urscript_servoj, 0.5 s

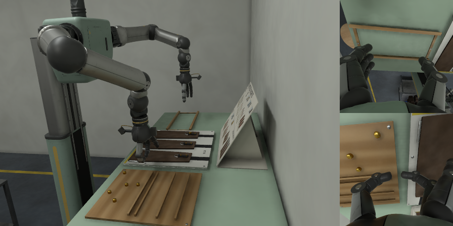R joints 83 56 -113 120 -64 -18 62, 391 -258 49, 1 3 -100, 1 100 3, 18, tips 0 -19 129, 23 102 129, 0 17 131, -23 102 129. L joints 102 68 -116 109 -74 0 -140, 455 390 145, 0 -1 -100, -1 -100 1, 105, tips 0 62 145, 23 -60 147, 0 -61 146, -23 -61 146. Torso joints 858. Base. Camera 718 -1165 505, -22 94 -28, 98 21 -6
servoj([1.4402, 0.9749, -1.9676, 2.0968, -1.1234, -0.3069, 1.0739]) # right
rq_move(218) # right
set_thumb([0.000, -0.019, 0.129]) # right
set_index([0.023, 0.102, 0.129]) # right
set_middle([0.000, 0.017, 0.131]) # right
set_ring([-0.023, 0.102, 0.129]) # right
servoj([1.7830, 1.1804, -2.0320, 1.9094, -1.2859, -0.0019, -2.4421]) # left
rq_move(42) # left
set_thumb([0.000, 0.062, 0.145]) # left
set_index([0.023, -0.060, 0.147]) # left
set_middle([0.000, -0.061, 0.146]) # left
set_ring([-0.023, -0.061, 0.146]) # left
set_torso([0.858])
set_base([0.000, 0.000, 0.0000])

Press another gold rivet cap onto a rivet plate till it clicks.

servoj([1.4177, 1.3110, -2.0014, 2.0902, -1.0437, -0.2954, 0.7144]) # right
servoj([1.7807, 1.1769, -2.0329, 1.9046, -1.2839, -0.0020, -2.4435]) # left
set_thumb([0.000, 0.063, 0.145]) # left
set_index([0.023, -0.061, 0.147]) # left
set_base([0.000, 0.000, -0.0001])
